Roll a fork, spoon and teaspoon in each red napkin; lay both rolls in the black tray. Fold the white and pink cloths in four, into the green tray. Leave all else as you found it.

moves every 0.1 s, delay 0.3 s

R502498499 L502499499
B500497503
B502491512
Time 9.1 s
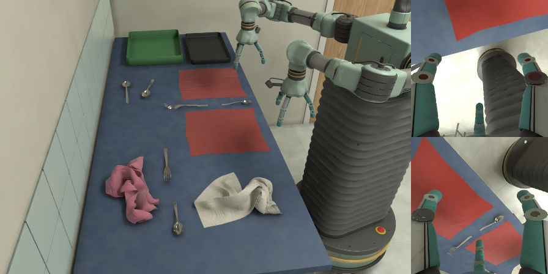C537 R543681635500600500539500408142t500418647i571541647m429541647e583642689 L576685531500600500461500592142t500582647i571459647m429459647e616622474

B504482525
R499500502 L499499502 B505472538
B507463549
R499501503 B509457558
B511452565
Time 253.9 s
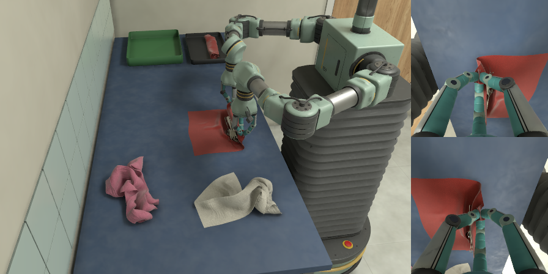C537 R523699574500600499593499463001t500494647i508506647m492506647e537645644 L530699522500600501420501439001t500507647i507495647m492494646e564642460

R488509502 L489509495
R490509502 L490509495
R491509502 L492508495
R492508502 L493507496
R495505503 L496505496
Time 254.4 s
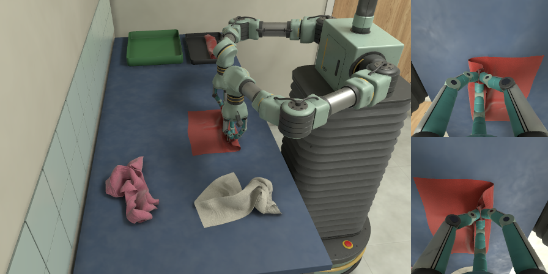C537 R515703573500600499593500463001t500494647i508506647m492506647e536647641 L523703521500600501420501439001t500507647i507495647m492494646e562643462

hold
hold
hold
hold
hold
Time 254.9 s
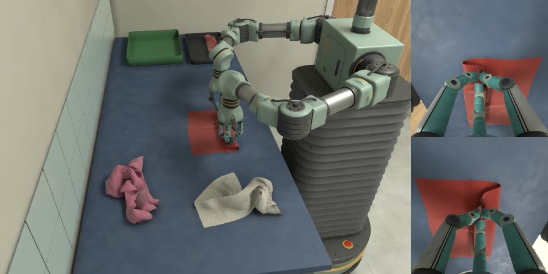C537 R512706573500600499593500463001t500494647i508506647m492506647e536648640 L520706520500600501420501439001t500507647i507495647m492494646e562645463

hold
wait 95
R498501503 L499501497
R496503502 L497503497
R494507501 L495506497
R493508501 L493508497
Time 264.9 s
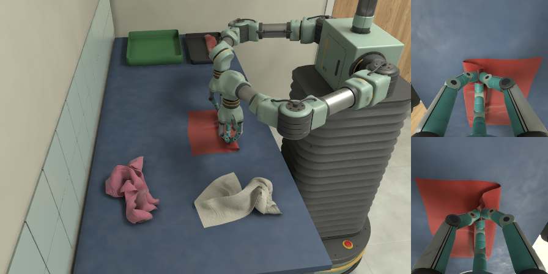C537 R512706573500600499593500463001t500494647i508506647m493506647e536648640 L520706520500600501420501439001t500507647i507495647m491494646e562645463

R492509500 L492509498
R492509500 L492509498
R494508500 L494508498
R495506500 L496507499
R497503501 L498504499
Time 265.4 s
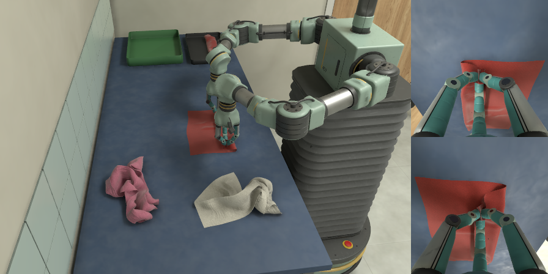C537 R509710572500600499593500463001t500494647i508506647m493506647e535650638 L516710520500600501421501439001t500507647i507495647m492494646e561646465

hold
hold
hold
hold
hold
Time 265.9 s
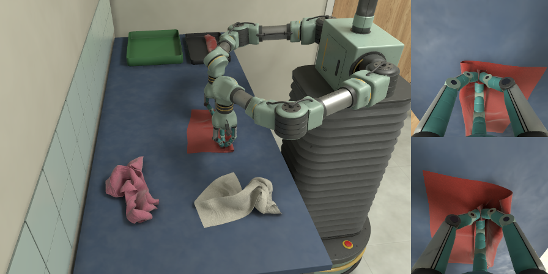C537 R507712571500600499593500463001t500494647i508506647m493506647e535651637 L514711520500600501421501439001t500507647i507495647m492494646e560648466

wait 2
R499500503i460475457m538476458 L500501496
R498500505t500525480i467480468m531480469 L500501495t500475481i467520468m531519471
Rt500501494i491493490m508493490 L500501495t500499494i491506490m509506491
Rt500479500i514507499m485507499 Lt500520500i515492499m486492500
Rt500475501i520511500m480510500 Lt500524501i521488500m481489501
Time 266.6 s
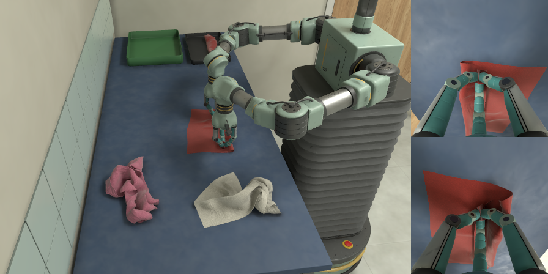C537 R507712572500600499593500463001t500494647i508506647m493506647e535651637 L514711520500600501420501439001t500507647i507495647m492494646e560648466

R500498502t500476502i522513502m478512502 Lt500523502i523486502m478487502
R500495501t500490500i512507501m489506501 L501496498t500510500i512493501m482490501
R499493502t500498500i504502501 L500494497t500502500i504498500m488493500
R500494502 L500494497
R500496502i499500500m501500500 Lm503502500
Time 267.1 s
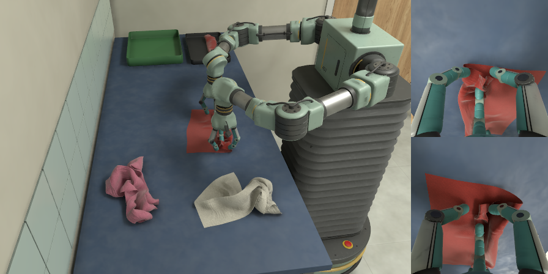C537 R506712573500600500593500463047t500468646i527515646m473515646e535651637 L514712519500600500421500439047t500532646i527484646m473484646e560648466

R501498501 Li499500500m507504500
L501498501
hold
hold
hold
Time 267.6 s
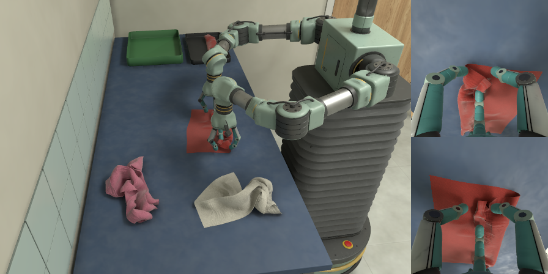C537 R506711573500600500593500463048t500468647i528516646m472516646e535650638 L514711517500600500421500439051t500532647i528484646m470482646e561647465

R500492500 L500492500
R499485500 L499485499
R497479501 L496479498
R494478501 L493478497
R485483502 L484483497
R476490501 L475490496
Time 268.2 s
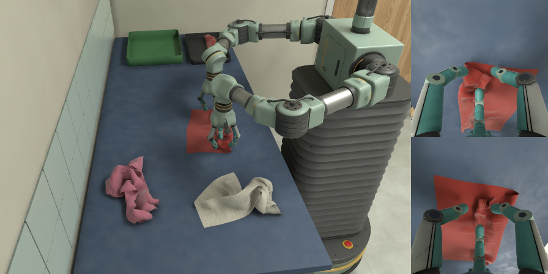C537 R505708573500600500593500463048t500468647i528516646m472516646e535649638 L513708517500600500421500439049t500532647i528484646m472484646e560645465

R468497502 L468498496
R465501502 L465501495
R467502502 L467502496
R472502501 L471501496500500501500
R477501501 L476501497
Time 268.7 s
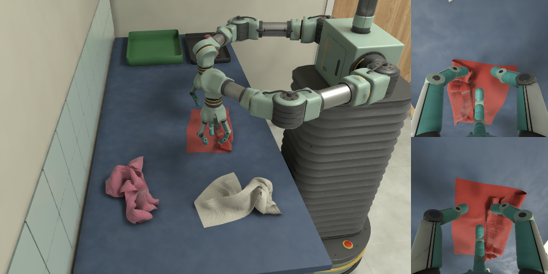C537 R495703574500600500593500463048t500468647i528516646m472516646e534644634 L503703516501600500421501439049t500532647i528484646m472484646e558641470

R481501501 L481500497
R489500501 L489500498
R496499500
hold
hold
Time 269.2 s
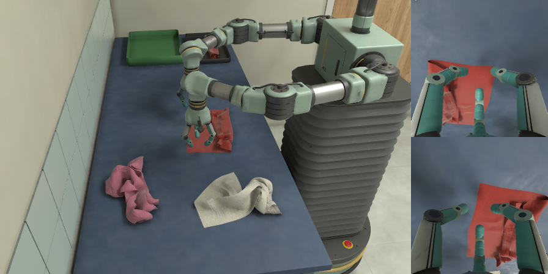C537 R483704574500600500593500463048t500468647i528516646m472516646e533643626 L490704514500600500421501439049t500532647i528484646m472484646e553641481

hold
hold
hold
R502501502500502500500 L499501502500501500500
R503504505500503500500 L496503505500503500500
R504506507500505500500 L493506508500504500500
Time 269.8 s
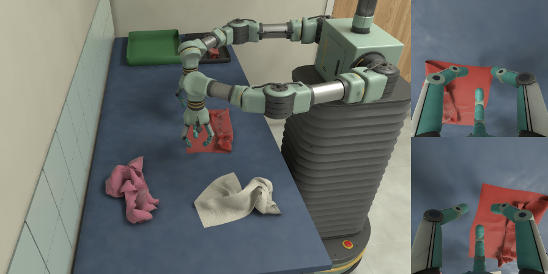C537 R482704574500600500593500463048t500468647i528516646m472516646e533643624 L489704514500600500421500439049t500532647i528484646m472484646e553641482

R504508509500506500500 L491508510500505500500
R504510510500507500500 L489510510500506500500
R505511510500507500500 L489511511500507501500
R504512508500506500500 L492513508500506501500
R504512506500504500500 L495513506
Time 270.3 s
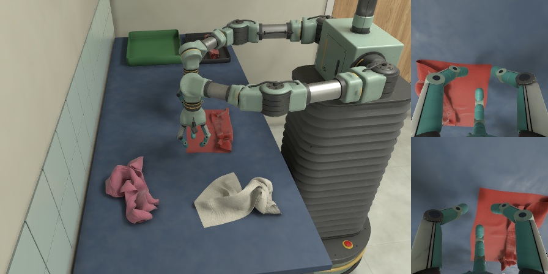C537 R483707577500600500590500457048t500468647i528516646m472516646e533645627 L486707517500600501418501443049t500532647i528484646m472484646e551642487

R503513502 L499512502
R502511501500501500500 L501510501
R501506500 L502506499
hold
R502502500
